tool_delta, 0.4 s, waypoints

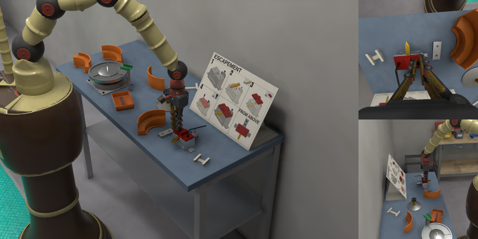R -25 1293 1779, -1 100 0, -58 -1 82, 9. Base. Camera 1380, -1 58 82, 100 1 0

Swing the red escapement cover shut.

R501502504501500520496 B500501500
